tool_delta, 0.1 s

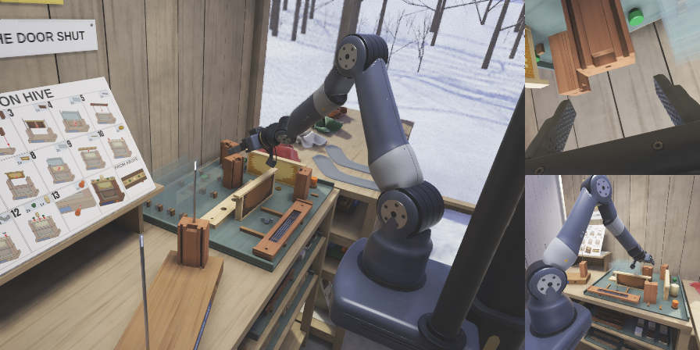R -30 471 1187, -63 54 55, -66 0 -75, 86. Base. Camera 639, 4 43 90, 100 -9 0

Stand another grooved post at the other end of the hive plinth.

R507500513 B500500500
